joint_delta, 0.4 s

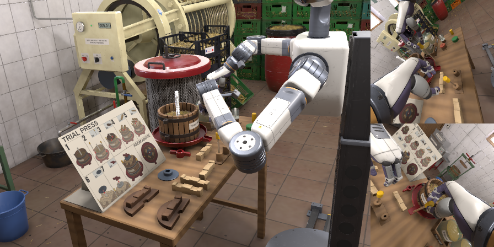R joints 85 38 -84 131 -133 80 -107, 467 -35 1025, 13 5 -99, 92 38 13, 11, tips 15 34 125, 24 59 125, 6 61 126, -10 42 56, -22 42 51. L joints 38 55 -38 126 84 -66 -19, 426 126 972, 6 -15 -99, -28 95 -16, 36, tips 15 -21 125, 24 -72 126, 6 -72 126, -10 -40 66, -21 -39 60. Torso joints 699. Base. Camera 25 1417 1530, 35 -86 -38, -93 -35 -7

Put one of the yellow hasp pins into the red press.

R545619550391686362222489t501512497i499495499m500494498r500500500l501499501 L494467466510448500532501t500501500i500500499m500500500r500500500l500500500 B500500500
